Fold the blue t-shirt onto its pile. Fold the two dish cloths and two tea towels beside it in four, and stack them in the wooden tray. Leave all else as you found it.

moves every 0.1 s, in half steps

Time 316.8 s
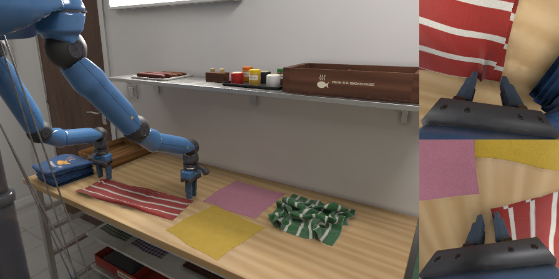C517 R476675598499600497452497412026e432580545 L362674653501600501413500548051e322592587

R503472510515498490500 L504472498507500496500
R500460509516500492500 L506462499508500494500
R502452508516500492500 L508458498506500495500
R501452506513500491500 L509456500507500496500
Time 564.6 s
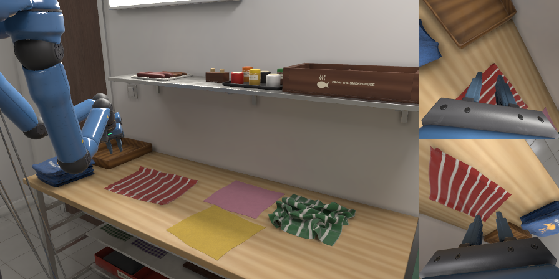C517 R394622608504592539403513480032e389594512 L382624668517588545595474515032e326584580

R467478537480520510500 L509474536487518518500
R468478539480520508500 L509474536485518519503
R473482534480518508500 L509476531482516518500
R478486527480516506500 L508482525481514516500
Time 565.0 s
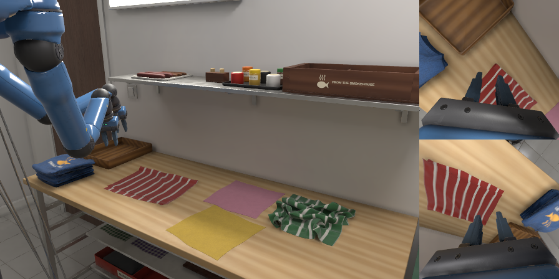C517 R386617618501597523400503496032e387586529 L384618677508594532600490502032e334572593

R483490520486512503500 L507486517479510516500
R489492513489508501500 L503488510479508516500
R494494505494504501500 L500490504487504509500
L500496500
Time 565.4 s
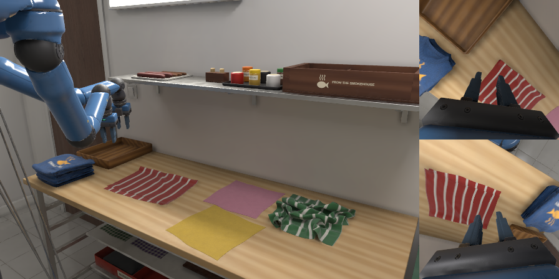C517 R384616621502599514400501502032e386581537 L385615680500598518600500497035e340557603

hold
hold
R500500500
hold
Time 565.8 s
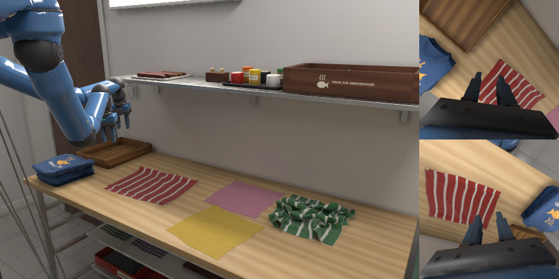C517 R383615621501599514400501502032e386581537 L385615679500598518600501497035e340557603

R500502500 L500502500
R500508500e500510500 L500510500e500510500
R500520500e501522502 L500520500e500522500
R500530500e501532502 L500530500e500534500
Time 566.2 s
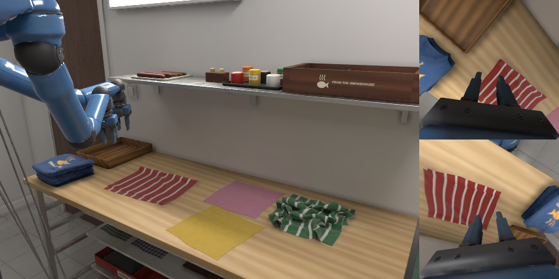C517 R383617621501599514400501502032e386583537 L385617680500598518600501497035e340560603

R500538500e500538500 L500538500e500540500
R500548500e501542497 L500548500e500542500
R500550500e501542497 L500550500e500540500
R500546500e501542497 L500546500e500540500
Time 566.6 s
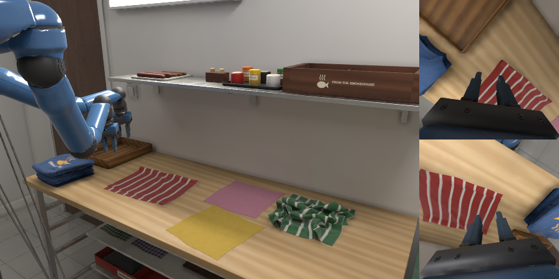C517 R384628621501599514400501502032e386592536 L385628680500598518600501497035e340569603

R499540498e500542500 L499540498e500542500
R499538498e500540500 L499538498e500542500
R500536500e500538500 L500536500e500540500
R500538500e500540500 L500538500e500540500
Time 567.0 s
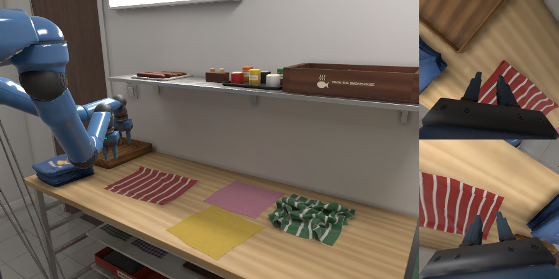C517 R383638621501599514400501502032e386601536 L385637680500598518600500497035e340578603

R500540500e500540500 L500540500e500540500
R500538500e500540500 L500538500e500540500
R500538500e500540500 L500538500e500540500
R500538500e500540500 L499538498e500540500
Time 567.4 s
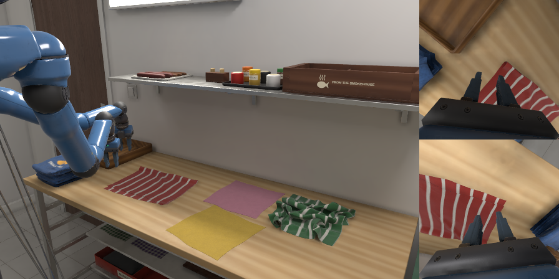C517 R384647621501599514400501502032e386611536 L385646680500598518600500497035e340587603

R499538498e500540500 L499538498e500540500
R499540498e500540500 L500540500e500540500
R500538500e500540500 L500538500e500540500
R500540500e500540500 L500538500e500540500
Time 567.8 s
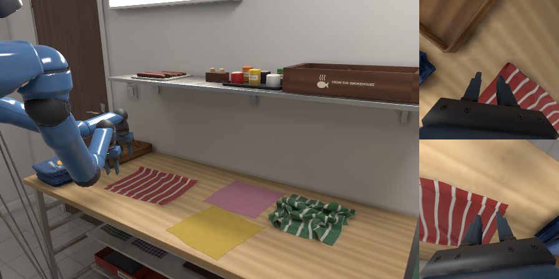C517 R383655621501599514400501502032e386620536 L385654680500598518600501497035e340596603

R500538500e500540500 L500540500e500540500
R500538500e500540500 L499538498e500540500
R500532500e501538502 L499532498e500540500
R500524500e499536503 L500526500e500538500
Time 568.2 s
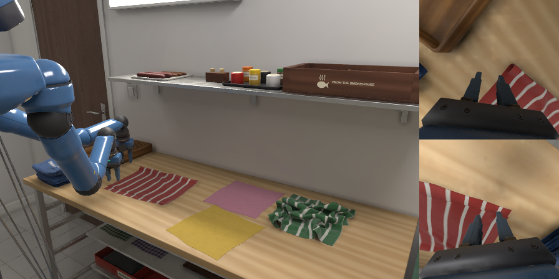C517 R384663621501599514400501502032e386628536 L385663680500598518600501497035e340605603

R500514500e501522502 L500514500e500524500
hold
R499500498
hold
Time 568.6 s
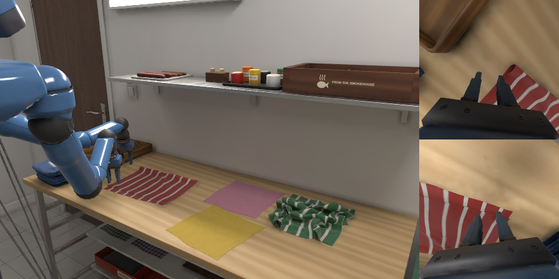C517 R384666621501599514400501502032e386631537 L385665680500598518600501497035e340608603

hold
hold
B500501498
B502506489
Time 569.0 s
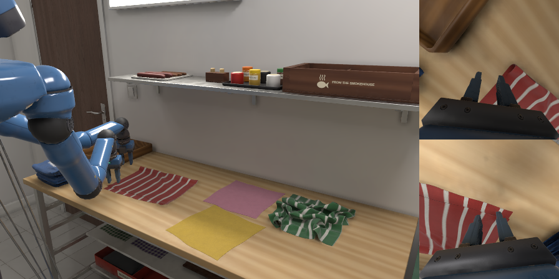C517 R384666621501599514400501503032e386631537 L386665680500598518600501496035e340608603

B505514474
B508523459
B510529448
B512534439
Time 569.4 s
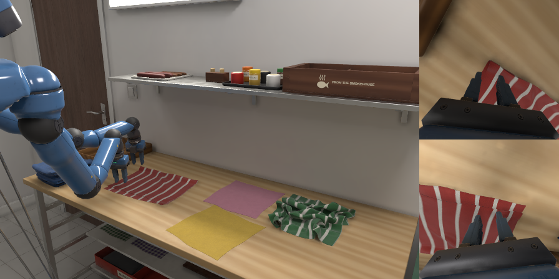C517 R394666622503599514401501516032e384631538 L404665679503598518598500483035e346608609

B514536433
B514537430
B514537431
B513535435
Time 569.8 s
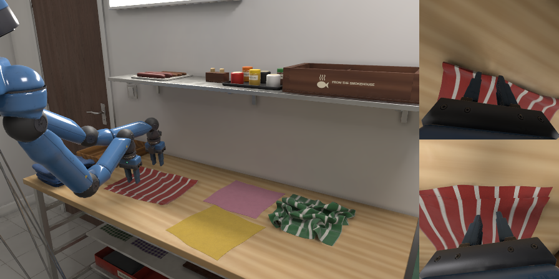C517 R409666620506599513407501537032e382631540 L431666674506598517593501462035e360608618

B511530443
B509524453
B506518466
B504511480
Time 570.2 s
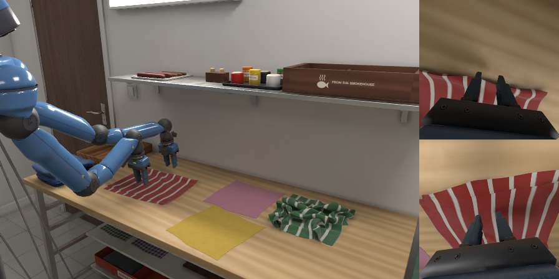C517 R418666618507599512412501548032e381631542 L447666669508598516587501451035e371608622

hold
hold
hold
hold
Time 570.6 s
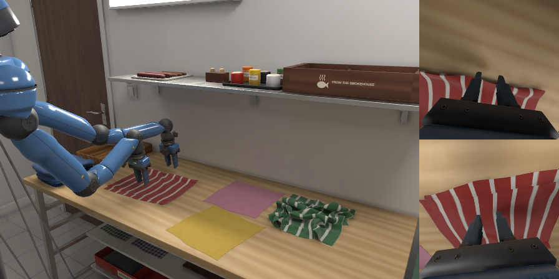C517 R419666617508599512413501549032e381631542 L448665668509598516587501450035e372608622

hold
hold
R495504497 L495504497
R488508492 L488508492497500501500
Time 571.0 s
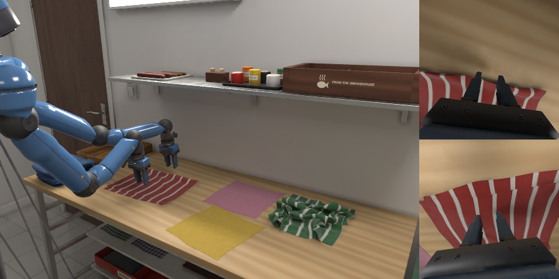C517 R418667617508599511413501549032e381631542 L447666668508598515587500450035e371608622

R482514488 L483514489495500504500
R479518485 L480518486495500504500
R477522484499500502500 L475524483492500504500
R475524483 L474526482491500503500
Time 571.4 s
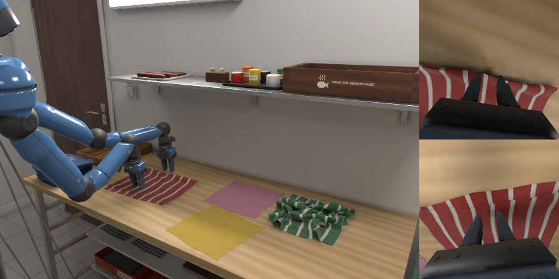C517 R413671614507599511413501549032e378634538 L443671665506599510587500450035e369612621

R479524485 L479522485491500503500
R483520489 L483522489491500506500
R492516494 L492516494495500504500
R498516496 L497514498496500502500
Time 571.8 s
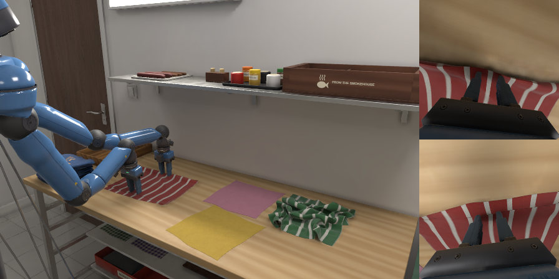C517 R410675612507599511413501549032e375637534 L440675663503600505587500450035e368613622

R499514497 L498514499497500501497
R500512500 L500510500
R500508500 L498508499
R500504500 L500504500500500500509
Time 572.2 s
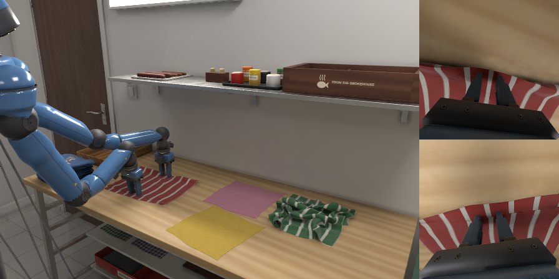C517 R410677612507599511413501549032e375637534 L440677663503600504587500450032e368613622

R500504500 L501504498
hold
L500504500
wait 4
R500504500499500502495 L500504500500500500493
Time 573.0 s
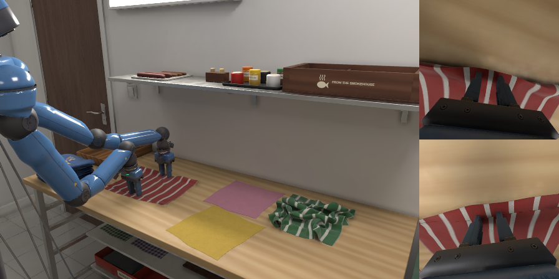C517 R411677612507599511413500549032e375637534 L440677662503600504587500450034e368612622

hold
R500504500500500500500
L500504500500500500504
hold
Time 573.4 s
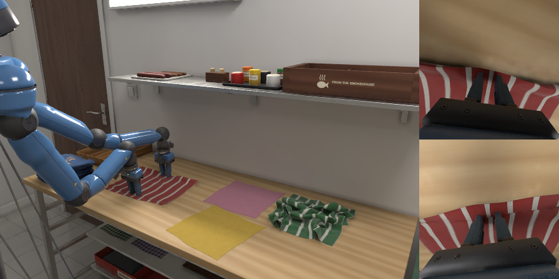C517 R410677612507599511413500549028e375637534 L440677662503600504587500450027e368612622

hold
R500504500500500500494 L500504500500500500495
hold
hold
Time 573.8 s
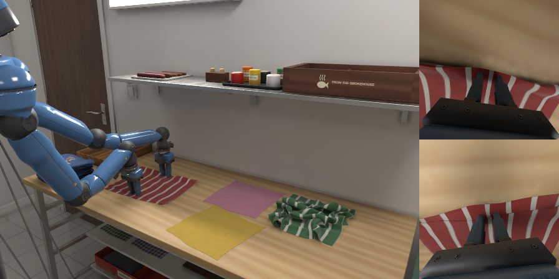C517 R410677612507599511413500549022e375637534 L440677662503600504587500450023e368612622

hold
hold
hold
R500506500500500500494 L500506500500500500494
hold
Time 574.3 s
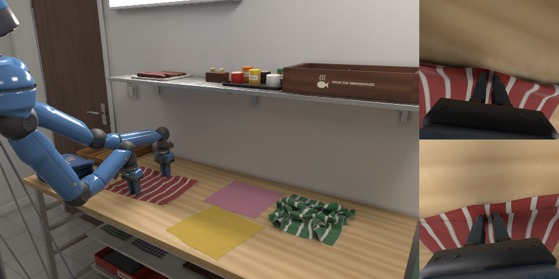C517 R410677612507599512413500549022e375637534 L440677662503600504587500450017e368612622

hold
hold
hold
hold
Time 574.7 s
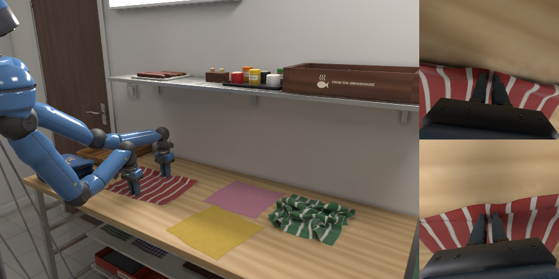C517 R410677612507599512413500549017e375637534 L440677662503600504587500450017e368612622

R501506498500500500494 L500506500500500500493
hold
hold
L500506500500500500504
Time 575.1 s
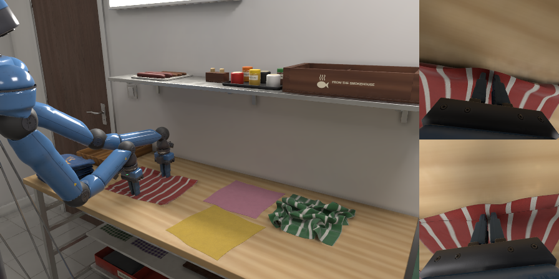C517 R410677612507599512413500549011e375637534 L440677663503600504587500450017e368612622

hold
hold
R500506500499500502496 L500506500500500500497
hold
hold
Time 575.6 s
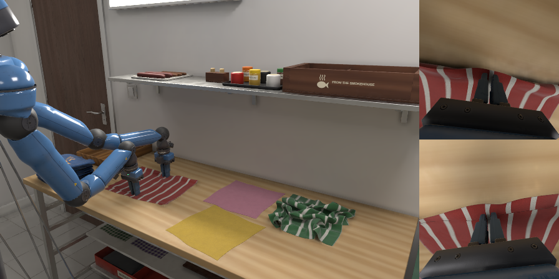C517 R410677612506599512413500549011e375637534 L440677663503600504587499450011e368612622

R501506498500500500504
hold
hold
R500506500498500499495 L500506500502500501495
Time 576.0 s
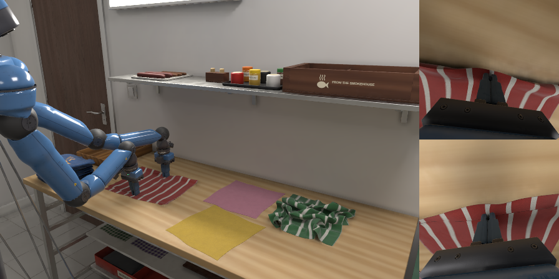C517 R410677612506599512413500549005e375637534 L440677663503600504587499450005e368612622

hold
hold
hold
hold
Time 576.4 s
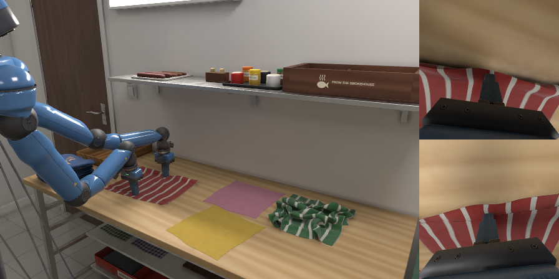C517 R410677612507599511413500549000e375637534 L440677663503600505587500450000e368612622

hold
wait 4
R504498498 L498498499
R505490496500500500520 L498490499499500502520
R503484499 L503484499
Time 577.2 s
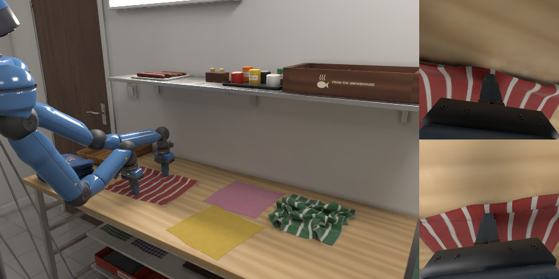C517 R411677611507599511413500549000e375637534 L439677662502600505587500450000e368613622

R500484500500500500540 L501484498500500500540
R500490500500500500540 L498490499501500498540
R498496499500500500540 L498496499501500498540
R500500500500500500540 L500500500500500500535
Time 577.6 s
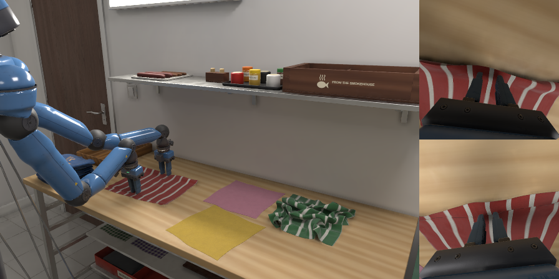C517 R411674611507599511413500549026e376637534 L440674662503600505587500450038e368613622

R500504500500500500532 L502504501
R500508500 L502508501
R498512499 L498512499
R498514499 L498512499
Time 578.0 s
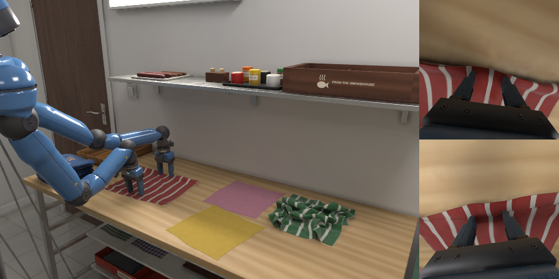C517 R411676611507599511413500549058e375637534 L440676663502600505587500450058e368613622

R500512500 L498512499
R500510500 L500508500
R500508500 L500508500
hold
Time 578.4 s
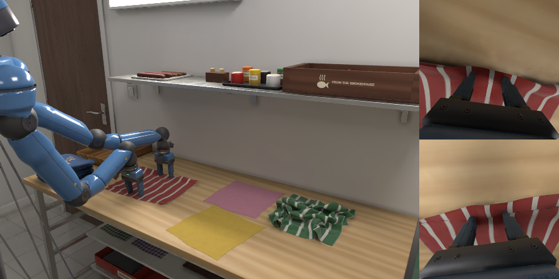C517 R411677611507599512413500549058e375637534 L440677662503600505587500450058e368612622

hold
hold
hold
R500508500500500500495 L500508500500500500495
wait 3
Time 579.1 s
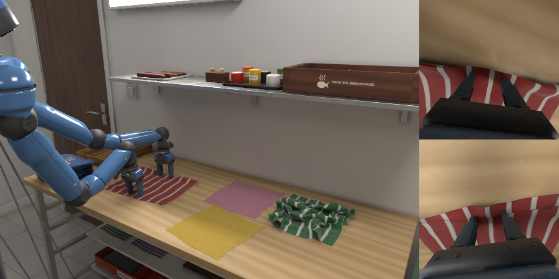C517 R411677611507599512413500549053e375637534 L440677662503600505587500450058e368613622

hold
hold
R501508498499500502496 L500508500499500502496
hold
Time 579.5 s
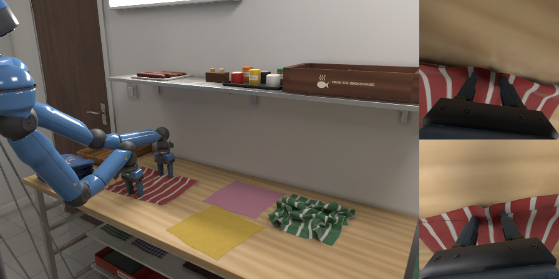C517 R411677611506599512413500549050e375637534 L440677662503600505587500450050e368612622

hold
hold
R500508500500500500496 L500508500500500500496
hold
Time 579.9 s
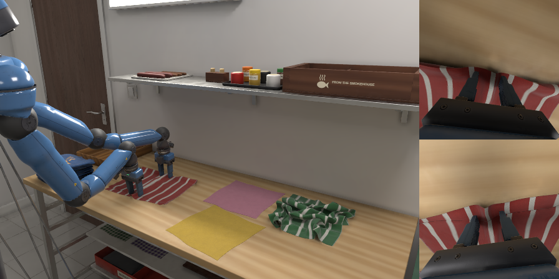C517 R411677611506599512413500549046e375637534 L440677662503600504587500450046e368612622

hold
hold
R500508500500500500496 L497508501500500500495
hold
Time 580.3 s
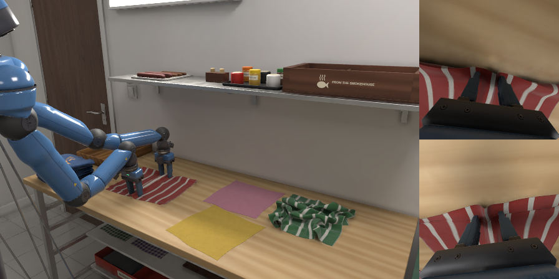C517 R411677611507599512413500549042e375637534 L440677662503600505586500450041e368612622

hold
L500508500
R501508498497500501495 L500508500499500502496
hold
L497508501500500500500
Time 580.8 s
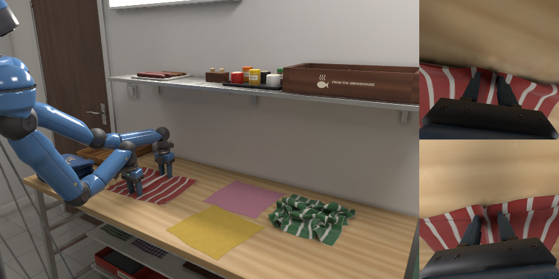C517 R411677611507599511413500549037e375637534 L440677662502600504587500450037e369612622

R500508500500500500500
hold
R500508500500500500496 L500508500500500500496
hold
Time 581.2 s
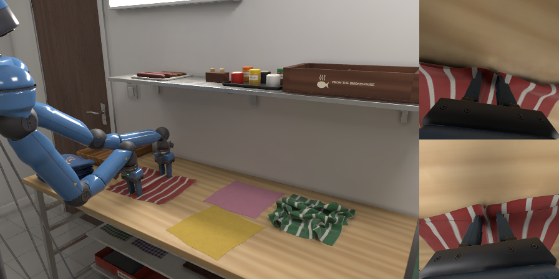C517 R411677611506599511413500549034e375637534 L440677662503600505587500450034e368612622

hold
hold
R501508498500500500495 L500508500499500502495
hold
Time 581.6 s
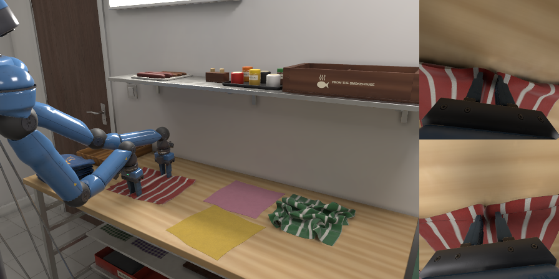C517 R411677611507599512413500549029e375637534 L440677662502600504587500450029e368612622

hold
hold
R501508498499500502494 L498508499500500500494
hold
hold
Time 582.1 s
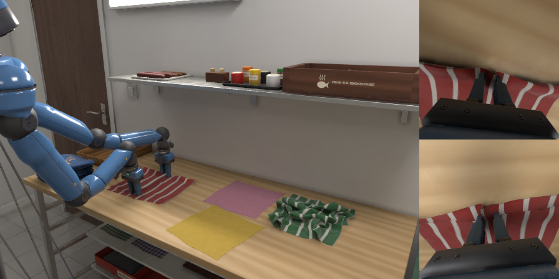C517 R411677611506599512413500549023e375637534 L440677662503600504587500450023e368612622

R500508500
R500508500498500499495 L500508500500500500495
hold
hold
hold
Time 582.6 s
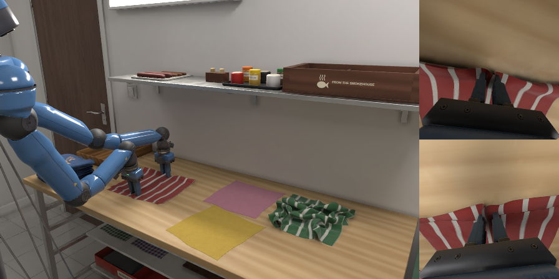C517 R411677611507599511413500549019e375637534 L440677662503600504587500450019e368612622

R501508498500500500494 L498508499500500500495
hold
hold
L500508500499500502500
